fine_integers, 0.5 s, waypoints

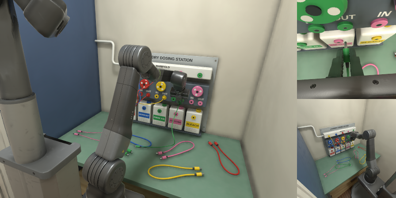R 696 -160 270, 56 -1 -83, -1 -100 0, 11. Base. Camera -345 -300 663, 89 31 -35, 34 -94 4
69646,-15970,27007,30013,-125,9142,1143,0,0,0

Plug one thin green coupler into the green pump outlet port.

72257,-16051,27140,30014,-129,9139,0,8,-6,0
